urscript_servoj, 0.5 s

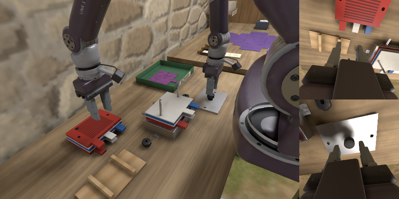R joints 16 38 24 127 0 -9 -17, 294 -257 887, -1 0 -100, 1 -100 0, 50. L joints 1 32 29 79 1 41 -2, 500 195 987, -2 -1 -100, 0 -100 1, 41. Torso joints 793. Base. Camera 109 478 1324, 49 -67 -56, -83 -55 -6
servoj([0.2820, 0.6652, 0.4269, 2.2192, 0.0086, -0.1650, -0.2999]) # right
rq_move(119) # right
servoj([0.0201, 0.5667, 0.4985, 1.3782, 0.0195, 0.7122, -0.0351]) # left
rq_move(143) # left
set_torso([0.793])
set_base([0.000, 0.000, 0.0000])

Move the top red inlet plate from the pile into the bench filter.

servoj([0.2818, 0.6646, 0.4275, 2.2206, 0.0116, -0.1663, -0.3027]) # right
servoj([0.0789, 0.8097, 0.5031, 1.2119, 0.0078, 0.6249, -0.0859]) # left
